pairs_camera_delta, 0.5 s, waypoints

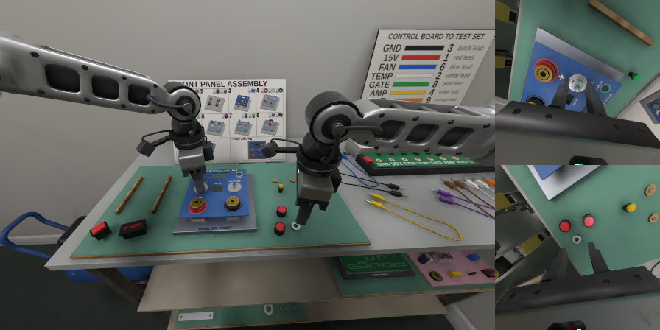R 118 98 362, 0 80 60, 22 -59 78, 39. L -125 48 433, 0 80 60, -28 -58 77, 31. Base. Camera 377, 0 -80 -60

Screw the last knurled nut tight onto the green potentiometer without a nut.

L: position x=+0 y=+0 z=+0 rotation rx=-0.1 ry=+9.7 rz=+7.3 grip=-20 | base forward=+0 left=+0 turn_left=+0.0
